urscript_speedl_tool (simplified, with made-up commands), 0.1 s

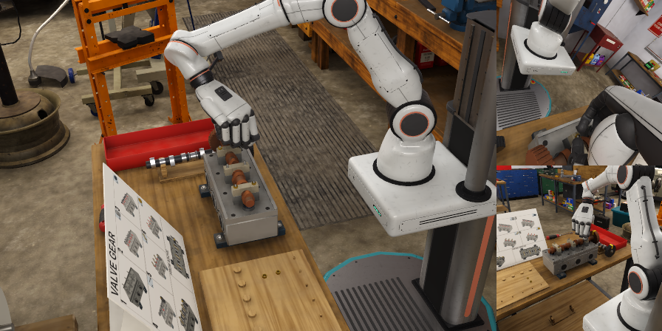R -75 808 1286, 0 100 0, 79 0 -61, 2, tips 24 49 155, 26 84 157, 9 62 105, -14 57 94, -30 55 85. Base. Camera 958, -3 56 83, 100 5 0

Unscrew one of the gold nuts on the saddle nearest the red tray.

speedl(in_tool([-0.001, 0.002, -0.006, 0.01, -0.01, -0.18]), a=5)
rq_move(255)
set_thumb([0.000, 0.000, 0.000])
set_index([0.000, 0.000, 0.000])
set_middle([0.000, 0.000, 0.000])
set_ring([0.000, 0.000, 0.000])
set_little([0.000, 0.000, 0.000])
set_base([0.000, 0.000, 0.00])
